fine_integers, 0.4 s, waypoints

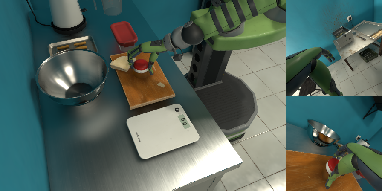R 221 -676 70, -16 -25 -96, -52 -80 29, 68, tips 15 1 145, 23 83 144, 6 84 144. L 577 -46 284, 0 0 -100, -100 0 0, 118, tips 15 27 141, 23 -110 144, 6 -110 144. Camera 864 -924 722, -60 23 -77, 35 93 1
22059,-67638,7035,27339,-8131,-1238,6793,1489,69,14504,2322,8293,14415,591,8431,14382,57745,-4637,28350,-22211,22216,35,11810,1511,2745,14094,2315,-11016,14383,612,-11026,14371

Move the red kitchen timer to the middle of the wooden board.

21997,-67670,7097,27338,-8129,-1239,7462,1492,-334,14492,2336,8579,14440,591,8702,14413,57750,-4637,28361,-22208,22213,16,11810,1511,2745,14095,2315,-11016,14384,612,-11025,14371
